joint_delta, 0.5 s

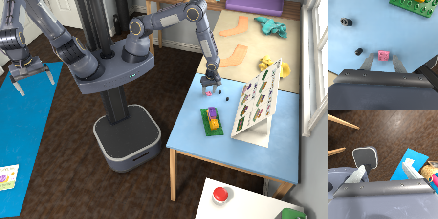R joints 9 -9 -11 102 -21 81 -17, 301 -400 1182, 0 0 -100, 0 -100 0, 110. L joints 26 53 -21 94 2 23 -54, 399 456 779, 0 0 -100, -27 -96 0, 56. Torso joints 588. Base. Camera 1221 -317 1886, -57 32 -75, 51 86 -3

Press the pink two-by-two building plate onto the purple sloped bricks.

L504508502496500493500462 B500500500
